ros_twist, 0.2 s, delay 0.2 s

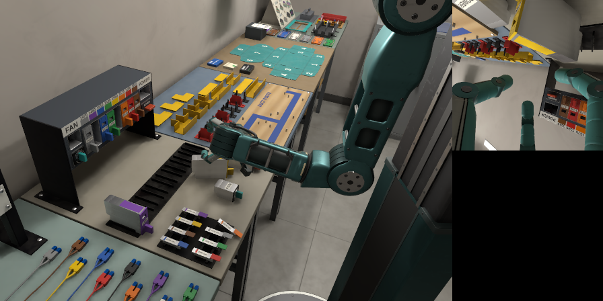R 353 -278 137, 36 -80 -48, 93 28 23, 57, tips 0 -32 153, 44 26 153, -23 13 153. Base. Camera 395 551 684, -8 -81 -58, -100 4 7

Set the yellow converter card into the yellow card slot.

twist: {linear: {x: -0.017, y: 0.001, z: 0.011}, angular: {x: 0.02, y: 0.39, z: 0.58}}
gripper: {position: 0.041}
thumb: {thumb_x: 0.000, thumb_y: 0.009, thumb_z: 0.000}
index: {index_x: -0.035, index_y: -0.017, index_z: 0.000}
middle: {middle_x: 0.000, middle_y: 0.000, middle_z: 0.000}
cmd_vel: {linear: {x: 0.000, y: 0.000}, angular: {z: 0.00}}
